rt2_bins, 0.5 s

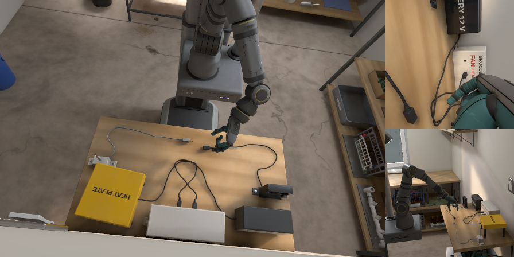R 443 57 71, 3 -62 -78, 100 6 0, 31, tips 12 9 105, 13 69 105, 5 36 63. Base. Camera 754 -69 751, -46 6 -89, -8 99 11

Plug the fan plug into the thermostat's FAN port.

0 128 121 88 128 128 138 198 128 133 128 128 122 128 128 128 128 128 128 128
